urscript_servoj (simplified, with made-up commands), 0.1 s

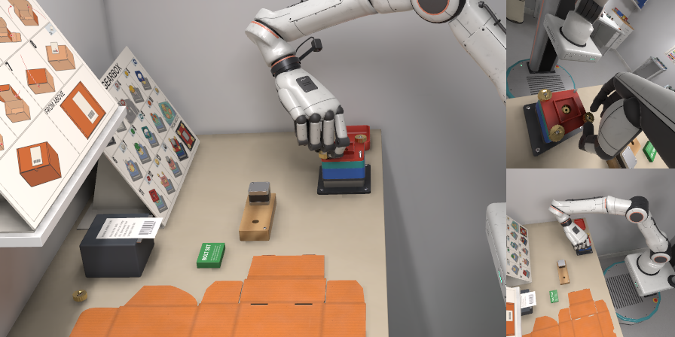R joints 28 36 76 -34 132 153, 514 -204 883, -2 3 -100, -64 77 4, 14, tips 24 41 155, 24 91 157, 9 62 96, -14 58 85, -31 58 76. Torso joints 405. Base. Camera 423 1434 1677, 13 -89 -44, -99 -11 -9
servoj([0.4935, 0.6346, 1.3228, -0.5889, 2.3022, 2.6683])
rq_move(229)
set_thumb([0.024, 0.041, 0.155])
set_index([0.024, 0.091, 0.157])
set_middle([0.009, 0.062, 0.096])
set_ring([-0.014, 0.058, 0.085])
set_little([-0.031, 0.058, 0.076])
set_torso([0.405])
set_base([0.000, 0.000, 0.0000])

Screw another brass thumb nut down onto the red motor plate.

servoj([0.4319, 0.6472, 1.2976, -0.7896, 2.3934, 2.4016])
rq_move(227)
set_middle([0.008, 0.061, 0.104])
set_ring([-0.014, 0.058, 0.088])
set_little([-0.031, 0.057, 0.079])
set_base([0.000, 0.000, 0.0002])
